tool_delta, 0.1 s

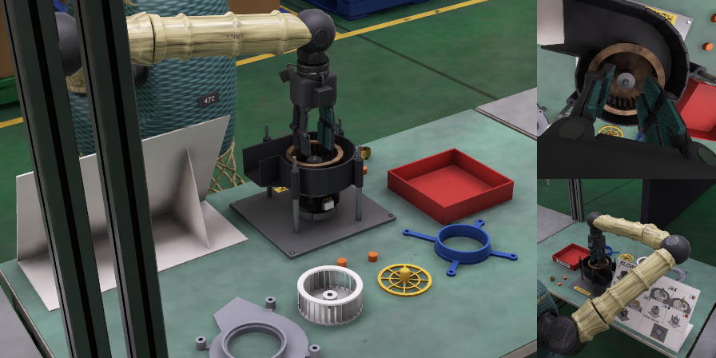R 57 813 1612, -1 100 0, 89 1 46, 43. Base. Camera 987, -2 49 87, 100 4 0

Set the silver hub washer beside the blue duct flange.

R500500503 B500500500
